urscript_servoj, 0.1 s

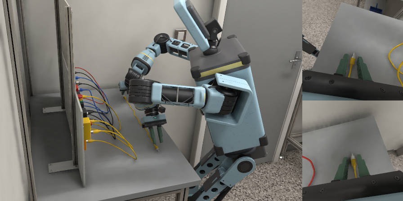R joints 120 40 -121 105 -121 91 -43, 527 -331 44, 27 -58 -77, -91 -42 0, 23. L joints 122 17 -121 118 -73 94 32, 298 173 45, -29 57 -77, 89 45 -1, 24. Torso joints 439. Base. Camera 296 1383 848, 4 -90 -44, -99 -7 7
servoj([2.0983, 0.6928, -2.1123, 1.8405, -2.1166, 1.5852, -0.7573]) # right
rq_move(201) # right
servoj([2.1231, 0.2927, -2.1160, 2.0568, -1.2758, 1.6341, 0.5519]) # left
rq_move(199) # left
set_torso([0.439])
set_base([0.000, 0.000, 0.0000])

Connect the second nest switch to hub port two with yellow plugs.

servoj([2.0554, 0.6535, -2.1354, 1.7794, -2.1166, 1.5558, -0.7171]) # right
servoj([2.0775, 0.2751, -2.1501, 2.0278, -1.3326, 1.6125, 0.5303]) # left
set_torso([0.441])
set_base([0.000, 0.000, -0.0001])
